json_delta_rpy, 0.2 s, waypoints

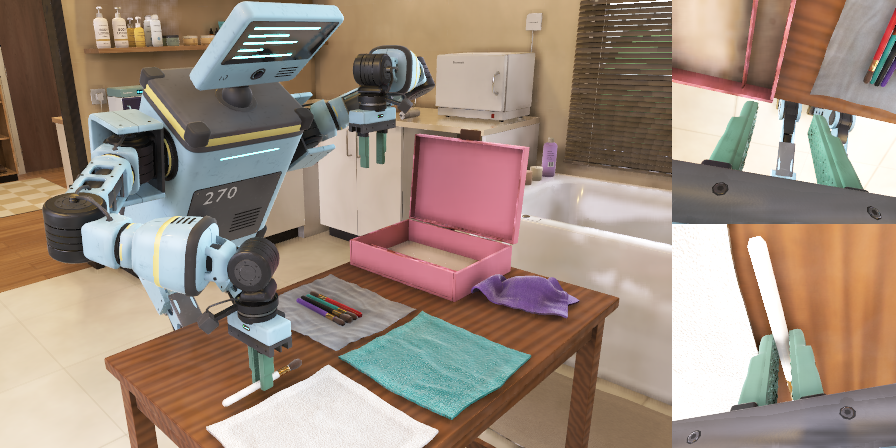R 586 -304 747, 0 0 -100, -100 -1 0, 11. L 388 199 1011, -1 0 -100, -2 -100 0, 44. Base. Camera 1265 -785 1287, -68 66 -31, 70 71 -3

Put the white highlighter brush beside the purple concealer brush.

{"right": {"position": {"x": -0.9, "y": 5.8, "z": 22.9}, "rotation": {"roll": 0.4, "pitch": -0.3, "yaw": 2.3}, "grip": 0.07}, "left": {"position": {"x": -0.3, "y": 0.2, "z": 0.1}}, "base": {"forward": 0.1, "left": 0.0, "turn_left": 0.0}}
